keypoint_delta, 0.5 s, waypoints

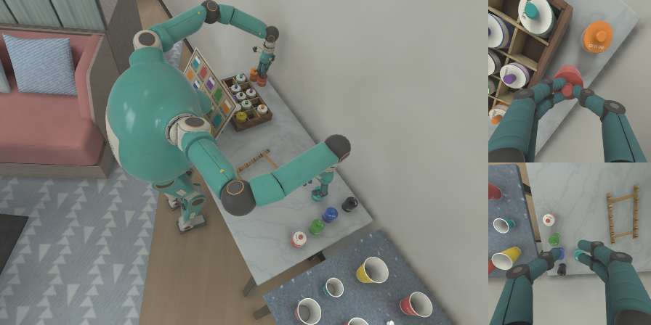R 308 860 446, -1 100 -1, -46 0 89, 25, tips 0 -21 145, 12 20 147, -12 20 147. L 204 1066 1228, -1 100 0, 57 0 82, 8, tips 0 12 145, 12 -13 146, -12 -13 146. Base. Camera 1970, 8 85 52, 100 -9 0

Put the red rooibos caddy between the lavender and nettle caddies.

R500501500500500500500500500t500499499i500500500m500500500 L475479487501501481493500521t500490496i500508497m500507497 B500500500
